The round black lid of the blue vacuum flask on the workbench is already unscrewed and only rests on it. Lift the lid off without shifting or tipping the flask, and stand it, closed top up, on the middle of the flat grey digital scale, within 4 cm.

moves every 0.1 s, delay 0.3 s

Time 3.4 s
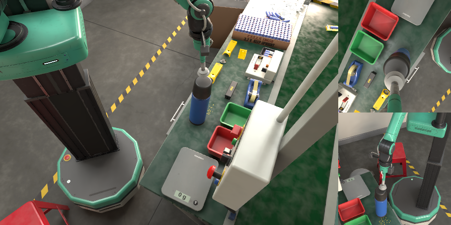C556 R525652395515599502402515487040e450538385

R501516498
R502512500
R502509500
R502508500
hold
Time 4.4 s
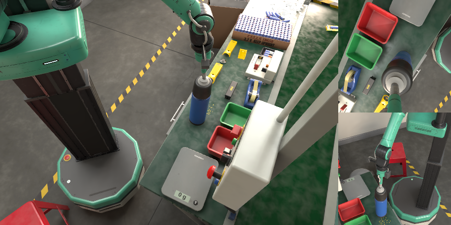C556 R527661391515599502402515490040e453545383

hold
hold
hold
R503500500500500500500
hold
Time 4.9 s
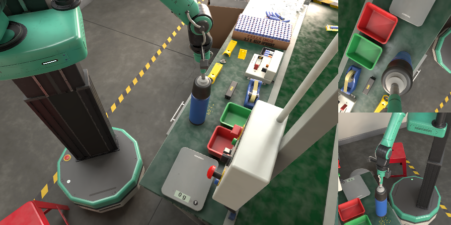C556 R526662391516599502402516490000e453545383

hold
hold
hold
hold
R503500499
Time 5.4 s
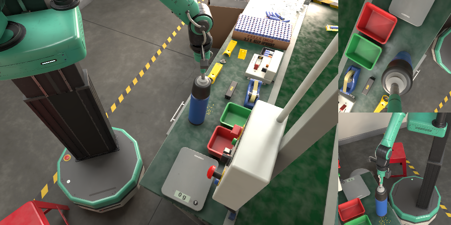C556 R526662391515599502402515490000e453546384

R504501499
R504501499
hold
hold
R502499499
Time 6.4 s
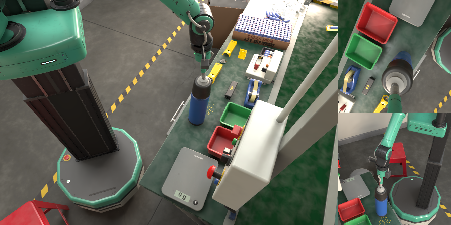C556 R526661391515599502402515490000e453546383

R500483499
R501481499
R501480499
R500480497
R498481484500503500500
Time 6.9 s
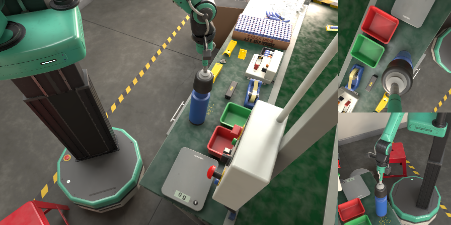C556 R527652391515599501402515490000e451541383

R496484469501507499500
R494491455501511499500
R492500447500513500500
R492509445500514500500
R493516446500514499500
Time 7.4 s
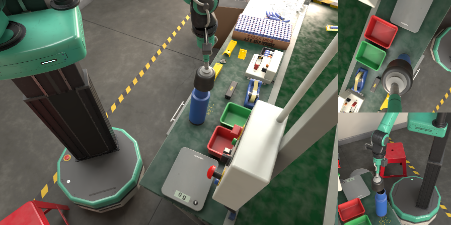C556 R526642383516599501401516496000e448534380

R493524449500513499500
R493530451500512500500
R493535454500512500500
R495538457500511499500
R495542461499510499500
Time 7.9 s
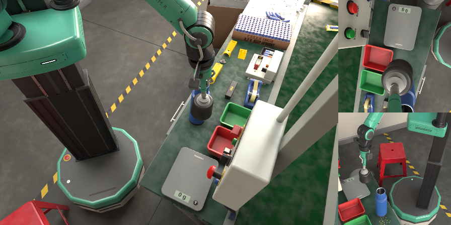C556 R521650355515599499403515520000e448534367

R495544464499510499500
R495547467500509499500
R496548469500509498500
R497551473500508498500
R498551477499507499500
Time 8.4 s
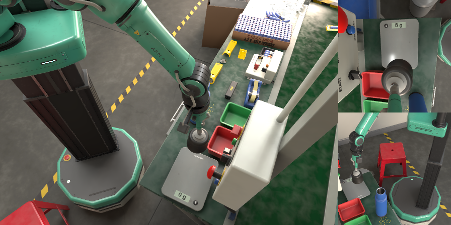C556 R518671335514599496409514539000e451549355

R498548483499505499500
R499542488499504498500
R500532494500503498500
R501521497
R502511499
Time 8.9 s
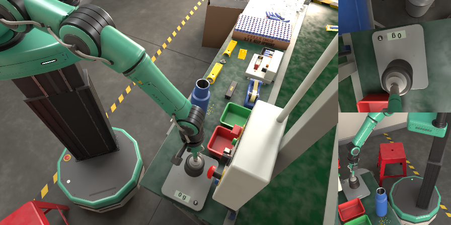C556 R517696323514599495414514550000e452574348

hold
R502500499
hold
hold
hold
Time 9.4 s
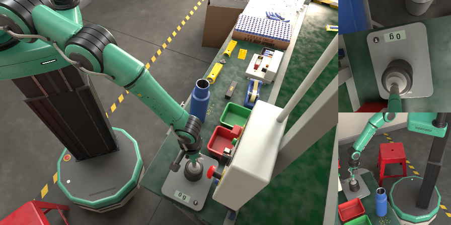C556 R517704322515599495416515551000e451585348

R501501499
R500501498
hold
R501501499
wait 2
R501502499
R501504499
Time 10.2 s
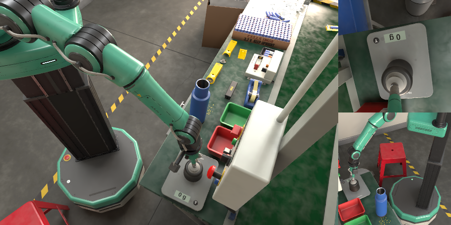C556 R516704322515599495416515551000e451585348

R501506499
R501507499
R501507499
R501506499
R501507499
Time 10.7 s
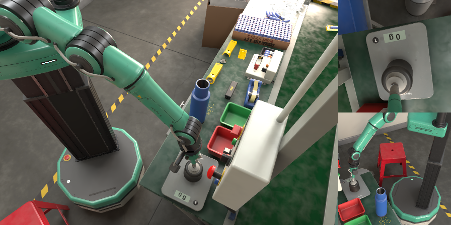C556 R516706322514599495416515551000e451587348

R501508499
R500500500
R500500500
hold
hold
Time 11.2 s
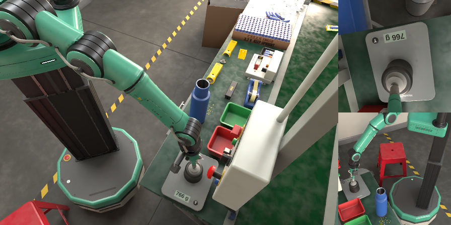C556 R517707322514599494416515551000e450590348

hold
hold
R501501499500500500530
hold
hold
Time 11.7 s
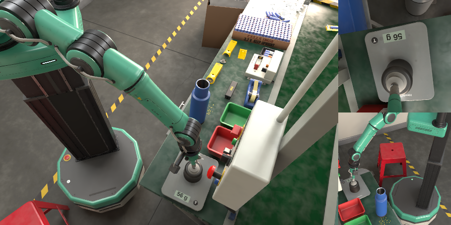C556 R516707322515599495416515551000e450589348

R501501499
R499497500
R496491501
R495486501498500498500
R495481501496500492500
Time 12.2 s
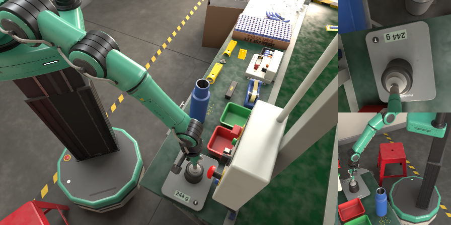C556 R518708322514599495415515551040e450589348

R495479502494500487500
R493477503493500484500
R491477504493500483500
R490476504492500482500
R489477504492499482500
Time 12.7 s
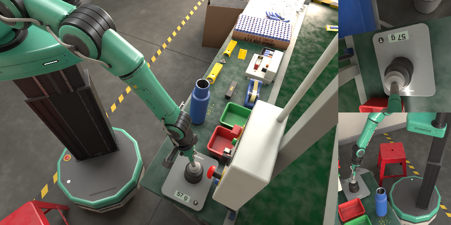C556 R516700322527596489418529550040e451573348

R488478504492499482500
R487479505492500482500
R485480505492500482500
R485481506492500482500
R486484506493500484500
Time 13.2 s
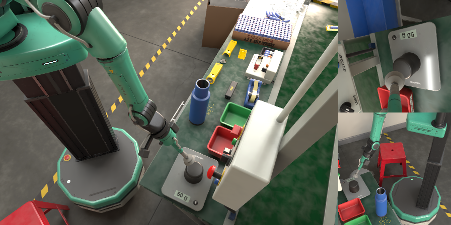C556 R510688325556580478432559544040e447559349

R488488505494500486500
R493492502496499491500
R496497501
hold
hold
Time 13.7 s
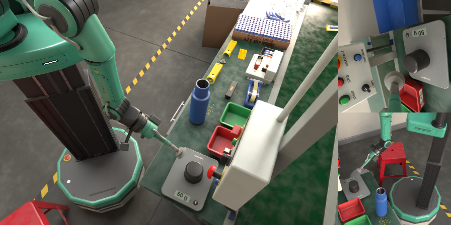C556 R503680327575559470452580536040e445560351

hold
hold
R498499501
R497498501
hold
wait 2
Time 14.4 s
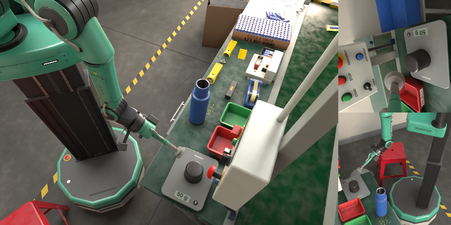C556 R503680328576557470453581535040e444561350

hold
hold
hold
hold
hold
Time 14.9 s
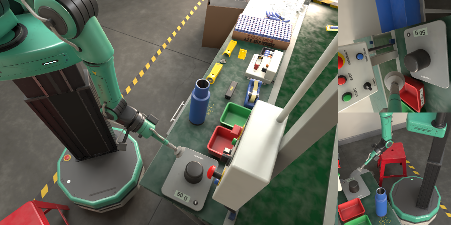C556 R503680328576557470453581535040e444561350

hold
hold
hold
hold
hold
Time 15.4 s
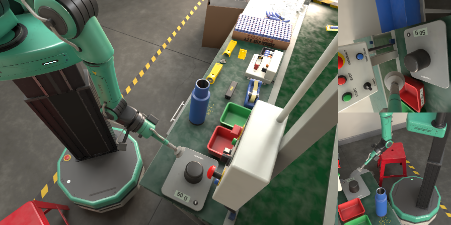C556 R503680328576557470453581535040e444561350

done
